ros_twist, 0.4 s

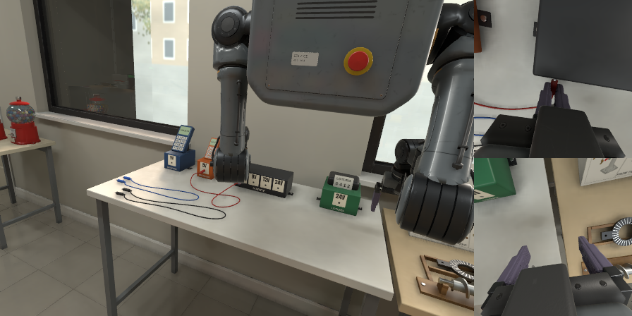R 245 -236 915, 21 0 -98, 0 -100 0, 94. L 345 333 849, 9 0 -100, -1 -100 0, 11. Base. Camera -631 -61 1284, 88 37 -30, 40 -91 7

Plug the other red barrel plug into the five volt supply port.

right_twist: {linear: {x: 0.000, y: 0.000, z: 0.000}, angular: {x: 0.00, y: 0.00, z: 0.00}}
right_gripper: {position: 0.094}
left_twist: {linear: {x: 0.029, y: -0.007, z: 0.000}, angular: {x: 0.00, y: 0.02, z: 0.00}}
left_gripper: {position: 0.000}
cmd_vel: {linear: {x: 0.000, y: 0.000}, angular: {z: 0.000}}
